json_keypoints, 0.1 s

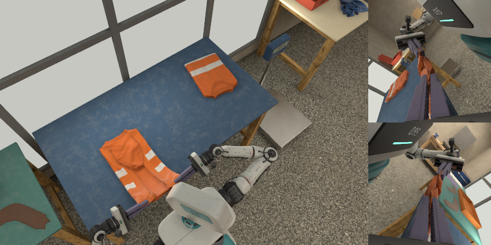R 271 -66 257, 2 97 -25, 76 14 63, 5. L 277 123 258, -2 -97 -25, -75 18 -63, 5. Base. Camera -83 217 1684, 37 -32 -87, -62 -79 3
{"right": {"points": [268.2, -182.6, 286.6, 261.4, -68.2, 249.1, 280.5, -64.6, 264.9]}, "left": {"points": [279.4, 239.4, 287.5, 267.2, 125.4, 250.2, 285.8, 120.9, 265.8]}, "base": [0.0, 0.0, 0.000]}

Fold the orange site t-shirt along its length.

{"right": {"points": [268.2, -182.7, 290.2, 263.0, -67.7, 254.8, 278.4, -64.9, 267.2]}, "left": {"points": [279.6, 239.6, 290.5, 268.0, 125.0, 255.2, 284.4, 121.2, 268.5]}, "base": [-0.2, 0.0, 0.000]}
